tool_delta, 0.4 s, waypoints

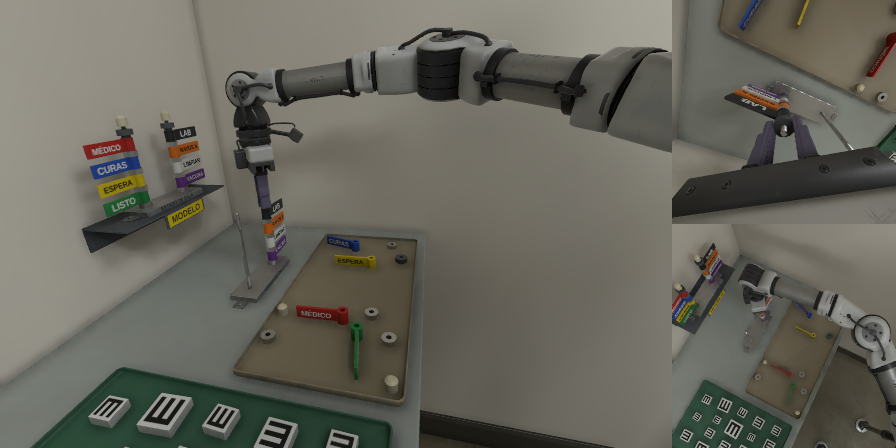R -168 216 676, 1 100 -1, 37 -1 -93, 25. Camera 381, -2 38 92, 100 5 0

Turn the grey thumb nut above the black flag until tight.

R501499499501500546475
